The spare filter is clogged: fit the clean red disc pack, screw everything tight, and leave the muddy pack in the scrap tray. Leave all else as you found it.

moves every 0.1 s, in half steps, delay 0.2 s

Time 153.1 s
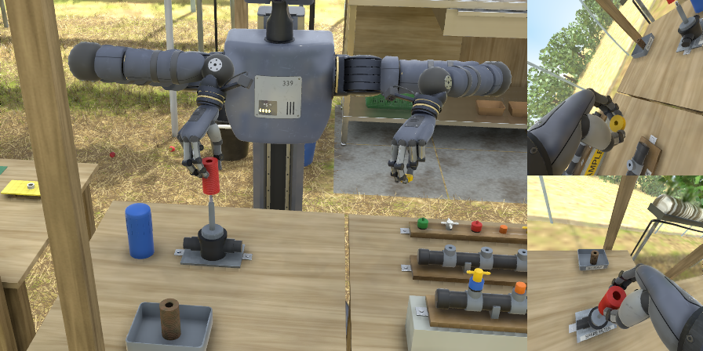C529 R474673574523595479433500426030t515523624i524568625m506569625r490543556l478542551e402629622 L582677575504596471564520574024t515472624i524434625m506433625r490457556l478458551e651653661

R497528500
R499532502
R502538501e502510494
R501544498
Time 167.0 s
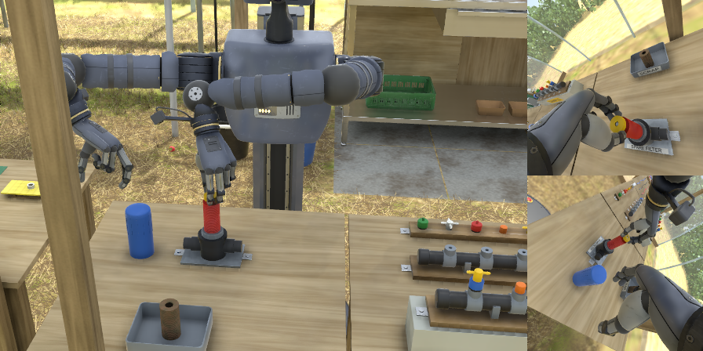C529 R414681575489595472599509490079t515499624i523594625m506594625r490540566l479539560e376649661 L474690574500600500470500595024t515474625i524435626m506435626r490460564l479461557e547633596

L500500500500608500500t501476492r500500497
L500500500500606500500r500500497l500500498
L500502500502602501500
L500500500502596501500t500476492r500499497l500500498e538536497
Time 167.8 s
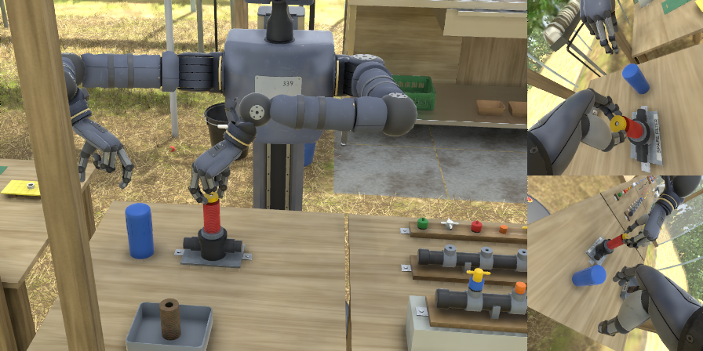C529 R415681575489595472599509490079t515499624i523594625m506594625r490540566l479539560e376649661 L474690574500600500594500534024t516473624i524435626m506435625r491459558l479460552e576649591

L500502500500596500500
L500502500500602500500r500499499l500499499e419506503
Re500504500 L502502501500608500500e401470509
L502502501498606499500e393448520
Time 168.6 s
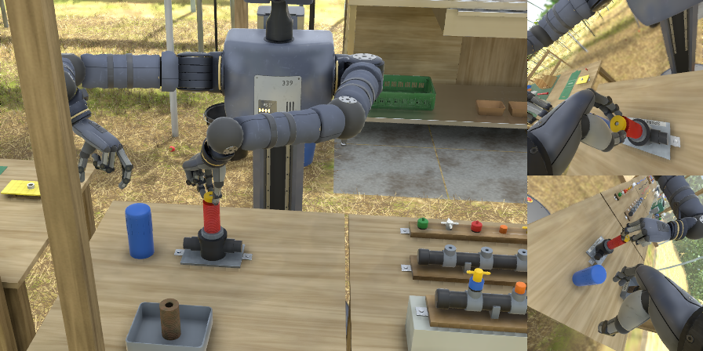C529 R414681575489595472599509490079t515499624i523594625m506594625r490540566l479539560e376649661 L474690574500600500546500411024t516474624i524435626m506435625r490458556l478458551e546651594

L500500500497506498500t500502500i500497500m500497500
Lt500503500i500496500m500496500
Lt499505500i500493500m500493500r500501502l500501501
L501500498500500500500r500503503l500501503
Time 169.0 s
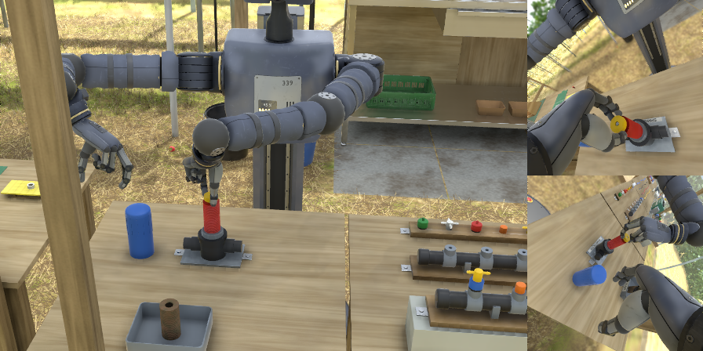C529 R414681575489595472599509490079t515499624i523594625m506594625r490540566l479539560e376649661 L474690574500600500527500404028t516476625i525433626m506434626r490458556l478458551e537650597

Lt499502499i499497499r500502506l500501503
Ll501501506
L500500500500496500500t500499500l500500504
L500500500500486500500r500500502l500500502e519496492
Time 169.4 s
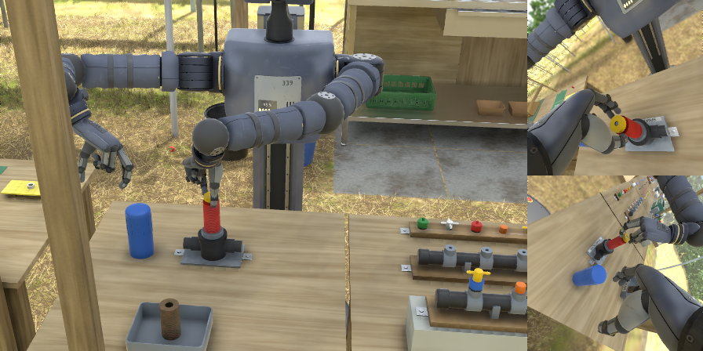C529 R414681575489595472599509490079t515499624i523594625m506594625r490540566l479539560e376649661 L474690574500600500527500404039t515481625i524427626m506427626r490460559l478460553e537650597

L502500501500470500500r500500502l500500502
L503500500500446500500r500500502
L503500500499424502500r500500502e603502472
L503500500499406502500r500500502l500500501
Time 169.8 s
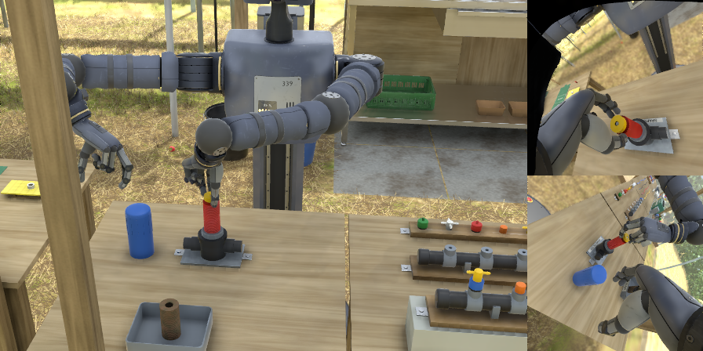C529 R414681575489595472599509490079t515499624i523594625m506594625r490540566l479539560e376650661 L474690574500600500538500407038t515480625i524427625m506427626r490460563l478460557e542650595

L502498501500398500500e613480489
L499498502500398503500
L499498502500402503500l501501501e573444507
L499500502499410502500e548418517
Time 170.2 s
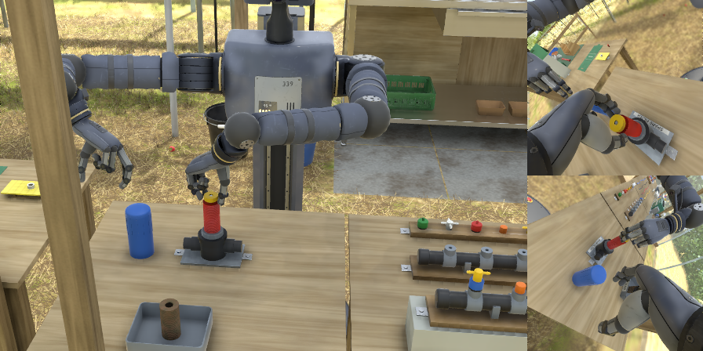C529 R414681575489595472599509490079t515499624i523594625m506594625r490540566l479539560e376650661 L474690573501600499581499442038t515480625i524427625m506427626r490460565l478460559e564648591

L500498500499418502500
L500498500500422503500e497402530
L500500500502424501500
L499500502500424500500
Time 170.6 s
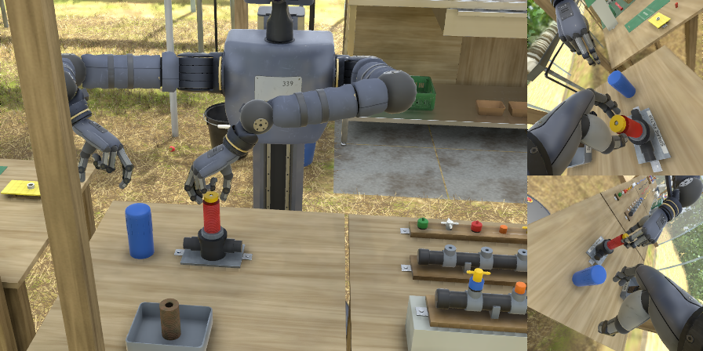C529 R415681575489595472599509490079t515499624i523594625m506594625r490540566l479539560e376649661 L474690573501600499600499508038t515480625i524427625m506427626r490460566l479461560e575633593

L499500502500422500500e453436534
L500498500500418500500e455470518
L500498500500412500500e446486511
L498498499499404502500e437510499
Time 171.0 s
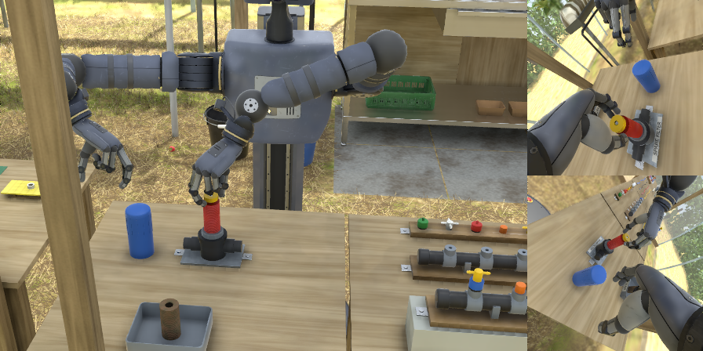C529 R414681575489595472599509490079t515499624i523594625m506594625r490540566l479539560e376650661 L474690574500600500575500566038t515480625i524427625m506427626r490460566l479461560e568614601

L498500499499396502500e432550482
L497500500500392500500e429580474
L499500502502394501500e425594476
L502502501502408501500e433588485
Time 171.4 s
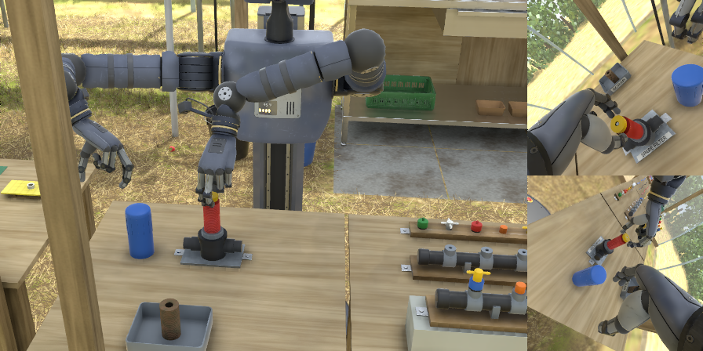C529 R414681575489595472599509490079t515499624i523594625m506594625r490540566l479539560e376649661 L474690573500600499515501599038t515480625i524427625m506427626r490460566l479461560e556617601

L503504502501424498500t500495500i500503501m500505500
L502502504501448498500t500487500i500511501m500513500
L500500503501472498500i500511500m500513499
Lt500498499i500502499m500501499
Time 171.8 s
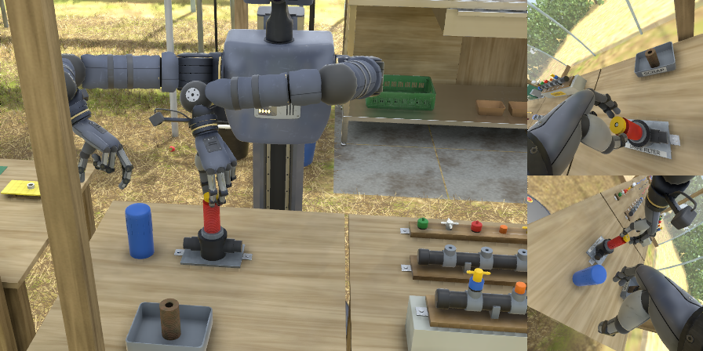C529 R414681575489595472599509490079t515499624i523594625m506594625r490540566l479539560e376650661 L474690573500600499449500586037t515479625i524427625m506427626r490460566l479461560e542633598

L500502500502510501500t501491496i499501498m500502497r500500499l500500499
L500502500502538501500t502481494i499504498m500506496r500500497l500500497
L501500498500562500500t502478493i499508498m500509496l501500497
L503498500500586500500i499508498r500500497e575506475
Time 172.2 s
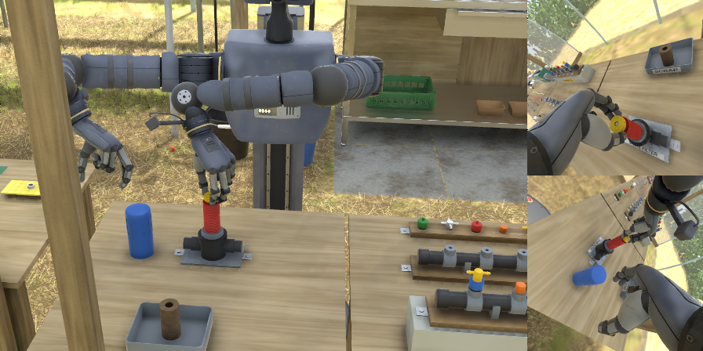C529 R414681575489595472599509490079t515499624i523594625m506594625r490540566l479539560e376649661 L474690574500600500441500581027t515474625i524433625m506433625r490460566l479461559e539634599

L501498498500602500500t502478493i499510497m500511496r500500497l501499497
L502500497500610500500
L501498498500612500500r500500497
L501498498502608501500t501478493r500500497l500500498
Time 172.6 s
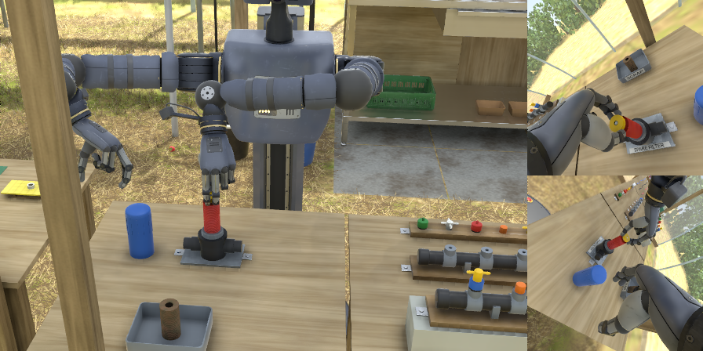C529 R414681575489595472599509490079t515499624i523594625m506594625r490540566l479539560e376650661 L474690574500600500487500599024t516472624i524433625m506433625r490460563l479461557e554635594

L501500498502604501500
L500500500500598503500r500499498l500500498
L500498500500592503500
L500498500500590500500
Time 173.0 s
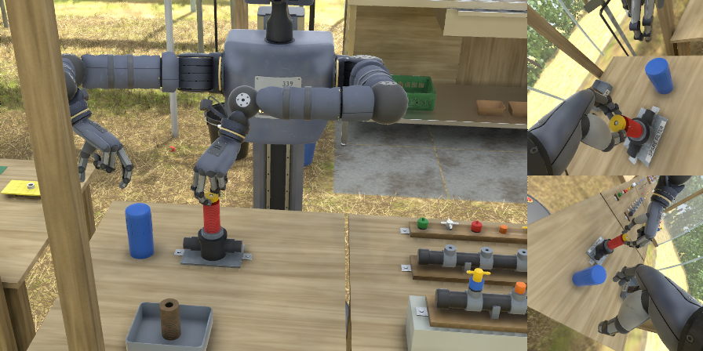C529 R414681575489595472599509490079t515499624i523594625m506594625r490540566l479539560e376650661 L474690574501600501562499578024t516472624i524434625m506434625r490460559l479460554e572642591

L500500500500588500500t500481494i498508498m500509497r499499499l500499499
L500500500502590501500t500478493i498509498m500510497
L500500500502594501500
Re500500500 L500500500499598502500m500511496r500499499l500499499e432520500
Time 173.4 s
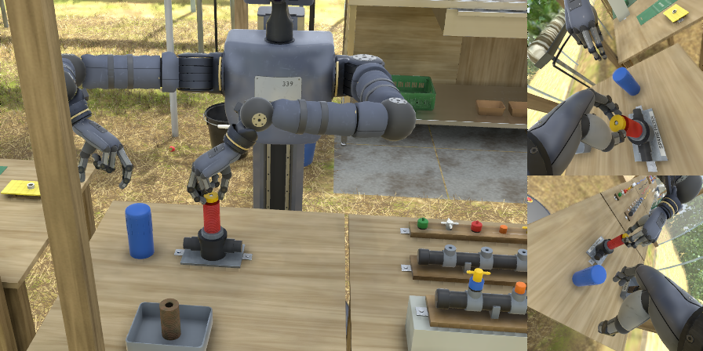C529 R414681575489595472599509490079t515499624i523594625m506594625r490540566l479539560e376650661 L474690574501600500599499513024t516472624i524434625m506434625r490459558l479460552e575652590

L500500500499604502500t500479493i499510497e414496503
Re500496500 L499502502500608500500t500482495i499508498m500510497r500499499e393462513
L499500502500602500500t499485496i499507498m500509497r500498499e386448522
L500498500497588500500t500483495i499507498r500499499
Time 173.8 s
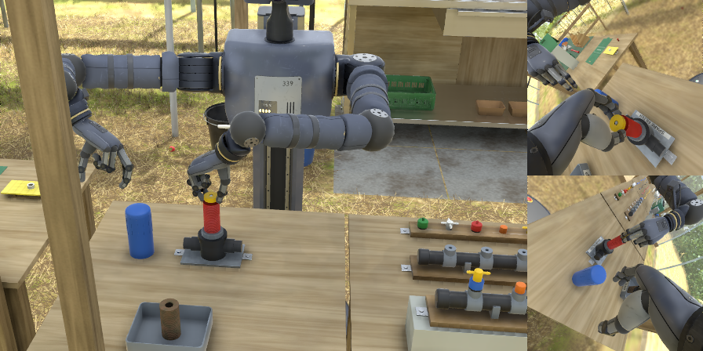C529 R415681575489595472599509490079t515499624i523594625m506594625r490540566l479539560e376649661 L474690573500600500583500444024t516472624i524433625m506433625r490458556l478458551e562656590

L500498500498562499500t500491498i500503499m500504498
L500500500498534499500t500499500i500499500m500499500r500501501
L502500501498514499500t500501500i500498500m500498500
Lt499502500i500497500m500497500
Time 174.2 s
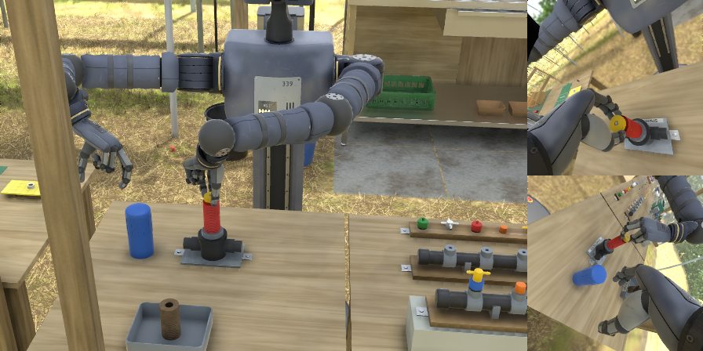C529 R414681575489595472599509490079t515499624i523594625m506594625r490540566l479539560e376649661 L474690573499600501533501406024t515473624i524434625m506434625r490457556l478458551e540650596

Lt499503499i500496500m500496500
L500500500t499504499m500496500r500501502l500501502
Lt500504500i500497500r500503503l501502505
Lt500502500m500498500r500501506l500501504
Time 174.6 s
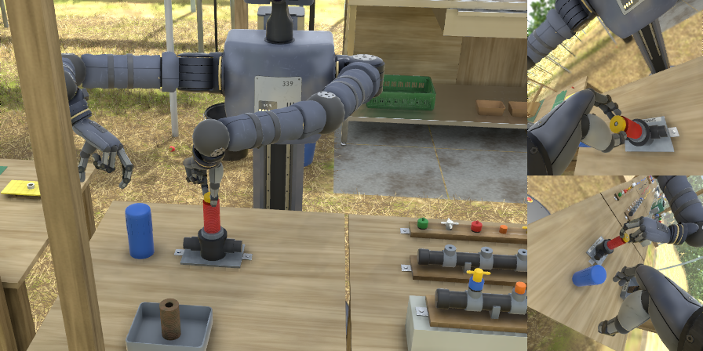C529 R414681575489595472599509490079t515499624i523594625m506594625r490540566l479539560e376649661 L474690574500600500527501404030t516476625i524431625m506431625r490458557l478458551e537650597

L501500498500494500500
L501500498500482500500r500500503l501502503
L500500500500462500500r500500502l501502503e556498480
L502500501500440500500r500500502
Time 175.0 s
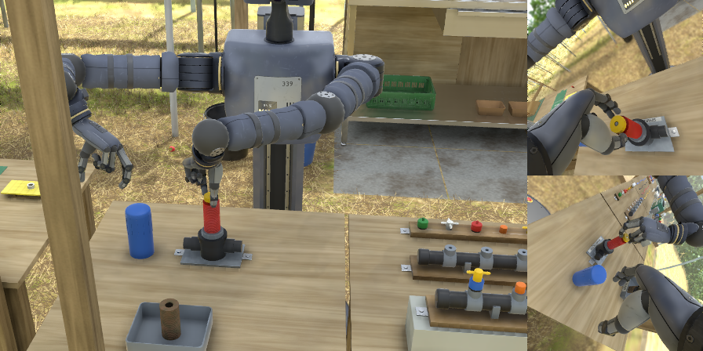C529 R414681575489595472599509490079t515499624i523594625m506594625r490540566l479539560e376649661 L474690574500600500529500404037t515479624i524428625m506427625r490460562l478460555e538650597

L503500500499418502500r500500502l500500502
L503500500499402502500r500500502e616490479
L502498501499398502500
L500498503499398502500l500499501
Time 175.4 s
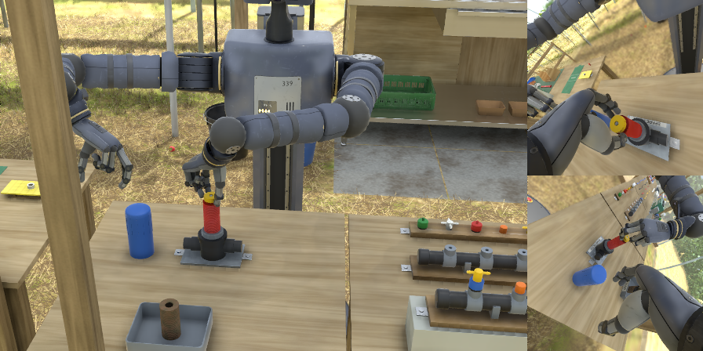C529 R414681575489595472599509490079t515499624i523594625m506594625r490540566l479539560e376649661 L474691573501600499565499424037t515479624i524428625m506427625r490460564l479462558e554650592

L499498502500404503500e565434511
L499498502500414503500e537406521
L500500500500418503500
L499500502502422501500
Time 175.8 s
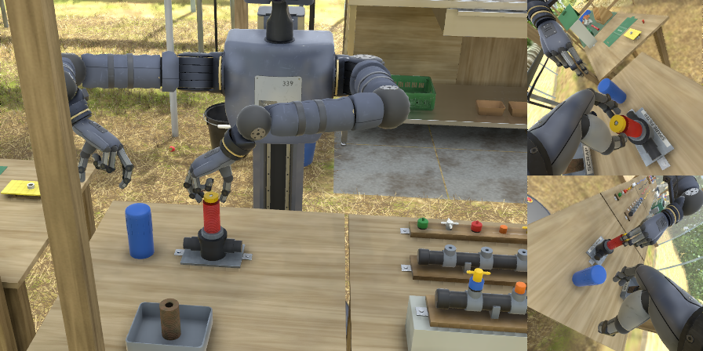C529 R414681575489595472599509490079t515499624i523594625m506594625r490540566l479539560e376649661 L474690573501600500599499489037t515479624i524428625m506427625r490460566l479461559e573641591

L499498502500424500500
L500498500500424500500
L500500500500422500500e451440533
L500500500500418500500e450470522
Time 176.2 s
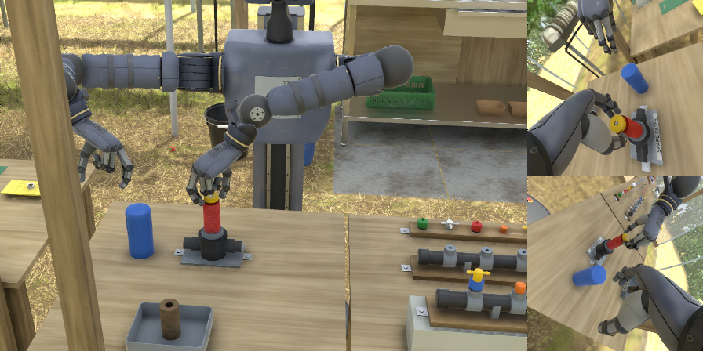C529 R414681575489595472599509490079t515499624i523594625m506594625r490540566l479539560e376649661 L474690573501600500589500546037t515479624i524428625m506427625r490460566l479461560e572620598

L500500500499414502500e443486514
L498498499499404502500e440516499
L497498500500396500500e436556478
L499500502500392500500e431582471
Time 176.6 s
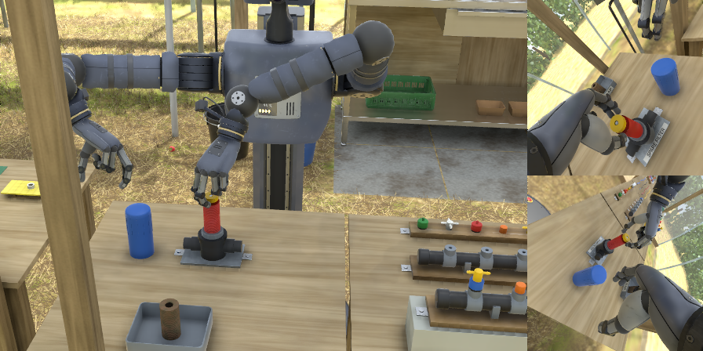C529 R414681575489595472599509490079t515499624i523594625m506594625r490540566l479539560e376649661 L474691574500600500547500588037t515479624i524428625m506427625r490460566l479461560e561611604

L500500500500396500500e430592476
L500502500502410501500e437590483
L500504503503430500500t500495500i500505500m500506500e448574492
L503502502501454498500t500489500i500511500m500512500
